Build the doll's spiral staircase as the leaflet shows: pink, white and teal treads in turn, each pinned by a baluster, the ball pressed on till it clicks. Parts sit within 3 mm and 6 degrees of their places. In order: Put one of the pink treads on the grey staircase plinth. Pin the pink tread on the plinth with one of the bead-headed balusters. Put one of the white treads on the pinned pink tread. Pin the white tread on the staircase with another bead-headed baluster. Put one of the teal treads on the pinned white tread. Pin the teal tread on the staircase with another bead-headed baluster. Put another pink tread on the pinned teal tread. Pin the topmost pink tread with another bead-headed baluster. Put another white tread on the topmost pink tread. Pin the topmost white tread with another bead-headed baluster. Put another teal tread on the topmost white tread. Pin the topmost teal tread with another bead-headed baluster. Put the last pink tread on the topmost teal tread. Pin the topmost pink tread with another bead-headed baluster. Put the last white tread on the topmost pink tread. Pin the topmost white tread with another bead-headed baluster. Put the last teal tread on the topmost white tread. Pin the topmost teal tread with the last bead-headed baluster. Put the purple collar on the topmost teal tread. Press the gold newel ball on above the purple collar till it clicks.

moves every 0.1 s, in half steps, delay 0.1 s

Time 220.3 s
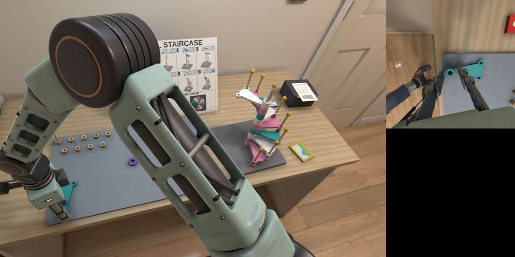C551 R423684315500600500448500586041e479547306

hold
hold
hold
R500500500500500500495
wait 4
R502486501
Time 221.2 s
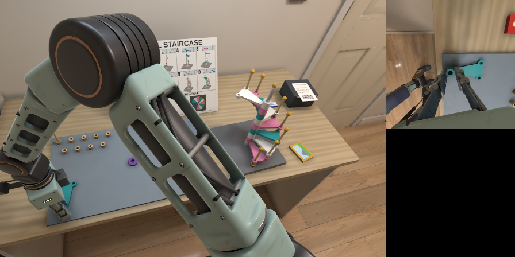C551 R423684315500600500448500586025e479547306

R505470503500498500500
R522452512500494500500
R544440522498490499500
R569434535498486499500e577448512
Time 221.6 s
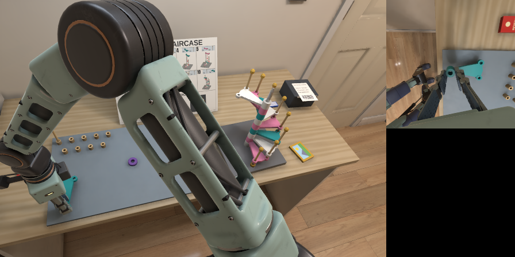C551 R426678317500600500446500584025e483542306

R587436546500482500500e590448513
R596444550500480500500
R598448553499478498500
R598450553499478498500
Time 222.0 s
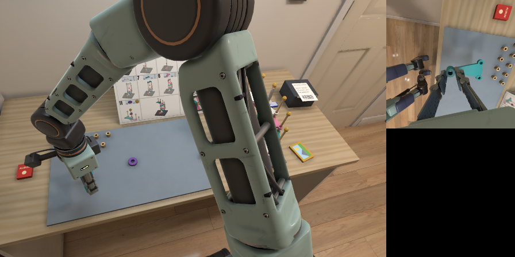C551 R447662327499600501434499575025e502530307

R600450551499480498500
R602448554501478498500
R600448553501478498500e579472481
R598450553500478500500
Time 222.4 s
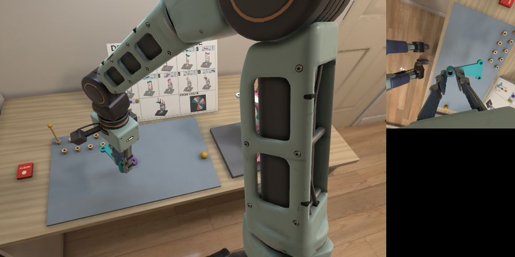C551 R469651338500600501422499563025e520522304

R600450553498478499500
R600448553499478498500
R598450553501478498500
R598450553501478498500
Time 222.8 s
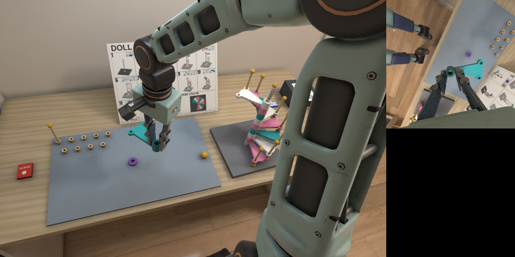C551 R491639350499600500413500549025e535517298

R598450553501480498500
R600450553501478498500
R602450554501478498500e538500489
R600452553500478500500
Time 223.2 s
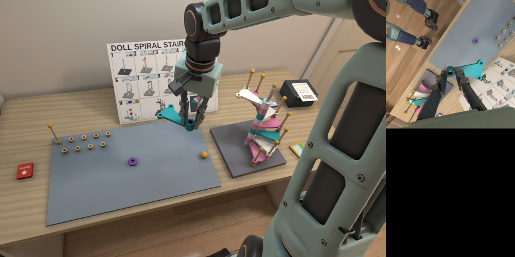C551 R513628361500600500406500534025e543514292

R600452553500478500500
R600450553501478498500
R600450553501478498500
R600450553501478498500
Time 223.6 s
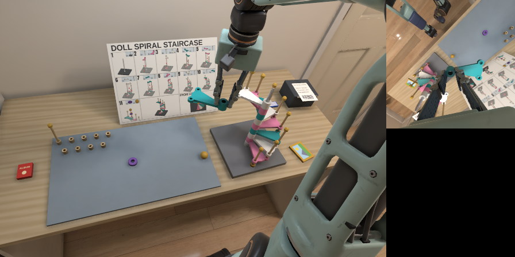C551 R536616372500600500402500518025e551516292

R600450551501478498500e542520521
R598454551501480498500
R591460549502482501500
R574472540502484499500
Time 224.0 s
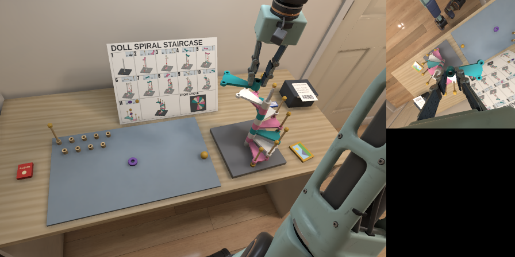C551 R558606383500600499400500502025e560520297

R554484529501488498500
R530496518501492498500
R514504510
hold
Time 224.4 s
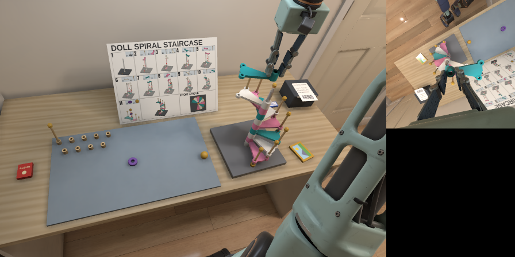C551 R568602389500600500400500494025e565525302

hold
R500500500
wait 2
R506506493
R510514486
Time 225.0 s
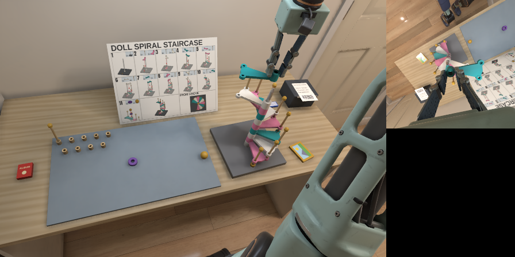C551 R568603389500600500400500494025e565525302

R510522484
R509524490
R505528495
R501532498
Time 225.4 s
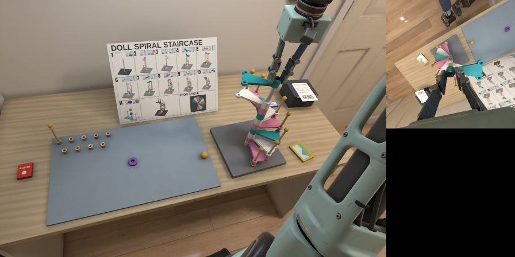C551 R571607386500600500400500494025e566524300

R500534500e511508505
R500538500e513508505
R500542500
R500540500
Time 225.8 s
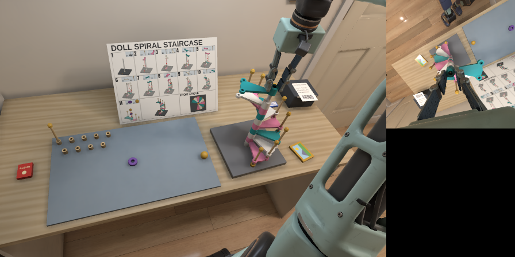C551 R571615386500600500400500494025e568525301

R500530500
R500518500
R500508500
R500502500
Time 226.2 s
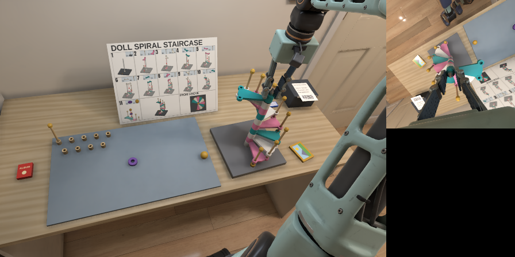C551 R571622386500600500400500494025e569527303

hold
hold
R500500500500500500515
hold
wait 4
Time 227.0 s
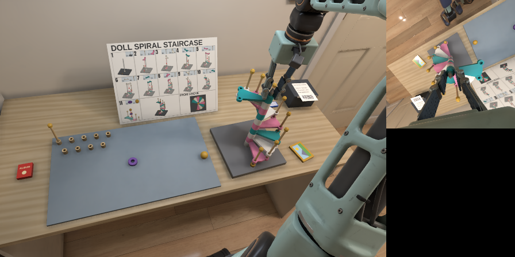C551 R571622386500600500400500494026e569527303

hold
hold
R500492500
R500480500
